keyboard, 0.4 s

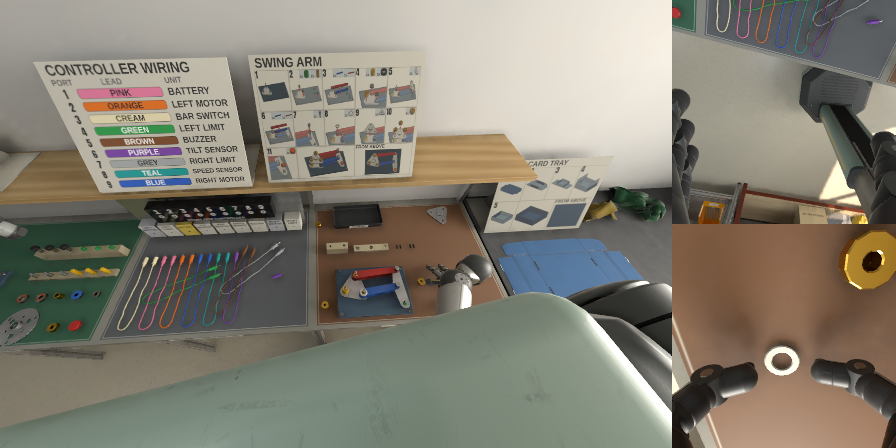R 381 807 241, 1 100 0, -6 0 100, 35, tips 0 -27 129, 23 102 129, 0 26 130, -23 102 129. L -486 236 134, 0 100 0, 97 0 23, 126, tips 0 76 145, 23 -74 147, 0 -74 147, -23 -74 147. Base. Head -13 56. Camera 1616, 0 83 56, 100 0 0

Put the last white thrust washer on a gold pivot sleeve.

R> a1 f9 w1
